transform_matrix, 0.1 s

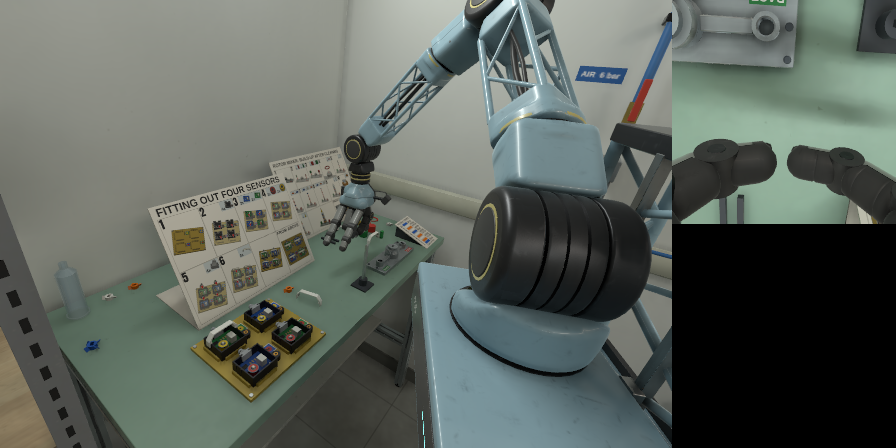R 310 -588 99, -6 5 -100, 44 90 2, 6, tips 0 -17 158, 30 124 157, 0 12 160, -30 122 159. Base. Camera 250 362 584, 12 -89 -43, -98 -17 8
matrix: -0.898 0.436 -0.055 0.310 0.434 0.900 0.047 -0.588 0.070 0.018 -0.997 0.099; gripper: 0.006; thumb: 0.000 -0.017 0.158; index: 0.030 0.124 0.157; middle: 0.000 0.012 0.160; ring: -0.030 0.122 0.159
base: 0.000 0.000 0.000

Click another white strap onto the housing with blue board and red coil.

matrix: -0.899 0.436 -0.046 0.303 0.435 0.900 0.039 -0.610 0.058 0.016 -0.998 0.124; gripper: 0.026; thumb: 0.000 -0.027 0.158; middle: 0.000 0.024 0.160; ring: -0.030 0.125 0.156
